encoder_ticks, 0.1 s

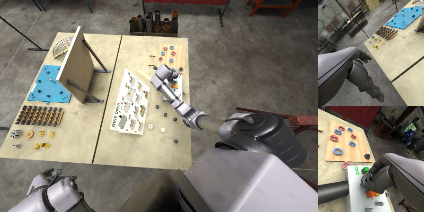R joints 17 5 82 -32 -94 80, 496 -412 121, 0 0 -100, 9 -100 0, 15, tips 15 32 124, 22 61 126, 5 62 124, -12 43 56, -28 40 51. L joints -3 29 140 3 -109 49, 380 394 288, 0 0 -100, -78 -63 0, 96, tips 15 12 123, 26 -105 124, 5 -106 125, -16 -106 122, -40 -102 103. Torso joints 637. Base. Camera 199 -34 842, 24 -21 -95, -66 -75 0
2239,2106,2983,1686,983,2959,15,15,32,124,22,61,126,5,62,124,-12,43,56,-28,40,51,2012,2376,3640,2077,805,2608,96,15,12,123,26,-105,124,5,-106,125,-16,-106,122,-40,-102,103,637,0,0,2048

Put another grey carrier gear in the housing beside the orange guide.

2239,2104,2970,1685,993,2966,0,17,49,119,21,49,122,5,57,121,-12,42,56,-27,39,51,2012,2376,3640,2078,806,2608,96,15,12,123,26,-105,124,5,-106,125,-16,-106,122,-40,-102,103,638,0,0,2048
